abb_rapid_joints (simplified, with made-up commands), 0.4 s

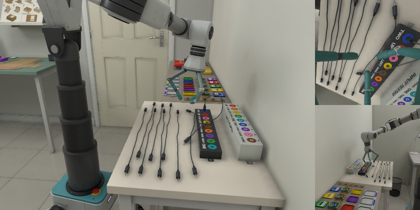R joints 69 12 -98 86 75 -87 75, 514 19 83, -12 -15 -98, 99 3 -13, 47, tips 0 -30 167, 26 15 168, -26 15 167. Torso joints 514. Base. Camera 611 -817 426, -24 90 -38, 97 25 0
MoveAbsJ [69.4,11.9,-97.6,85.7,75.0,-87.4,74.6], v10, fine, tool0;
g_MoveTo 46.8;
Set_thumb [0.0,-29.7,167.5];
Set_index [25.8,14.8,167.6];
Set_middle [-25.9,14.9,167.3];
Set_torso [513.9];
Set_base [0.0,0.0,0.0];

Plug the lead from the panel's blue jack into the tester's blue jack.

MoveAbsJ [72.0,21.4,-105.6,98.4,63.8,-84.0,62.6], v200, fine, tool0;
g_MoveTo 46.6;
Set_thumb [0.0,-29.3,167.4];
Set_index [25.4,15.2,167.6];
Set_middle [-26.0,14.4,167.4];
Set_base [0.0,-0.1,0.0];
